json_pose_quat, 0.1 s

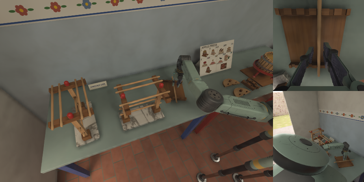R 787 26 823, 0 0 -100, -70 -71 0, 27. Base. Camera 461 756 1590, 49 -42 -76, -65 -76 0
{"arm": {"position": [0.787, 0.026, 0.823], "rotation": [0.001, -0.925, 0.379, 0.001], "gripper": 0.027}, "base": [0.000, 0.000, 0.000]}

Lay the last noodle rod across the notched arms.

{"arm": {"position": [0.786, 0.025, 0.803]}}
